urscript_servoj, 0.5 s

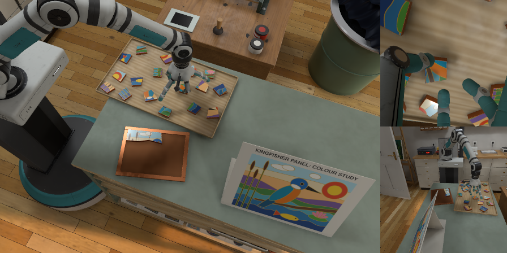R joints -31 49 79 1 52 -107, 605 331 64, 0 1 -100, -74 68 1, 50, tips 0 -33 147, 112 -36 129, 21 30 147, -18 25 147, -112 -36 129. Torso joints 683. Base. Camera 847 -332 1113, -12 42 -90, 94 35 4
servoj([-0.5407, 0.8499, 1.3781, 0.0103, 0.9106, -1.8644])
rq_move(174)
set_thumb([0.000, -0.033, 0.147])
set_index([0.112, -0.036, 0.129])
set_middle([0.021, 0.030, 0.147])
set_ring([-0.018, 0.025, 0.147])
set_little([-0.112, -0.036, 0.129])
set_torso([0.683])
set_base([0.000, 0.000, 0.0000])

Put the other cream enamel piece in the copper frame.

servoj([-0.6736, 1.0721, 0.9874, 0.0032, 1.0790, -1.9934])
set_index([0.112, -0.036, 0.130])
set_middle([0.021, 0.029, 0.147])
set_base([0.000, 0.000, 0.0003])
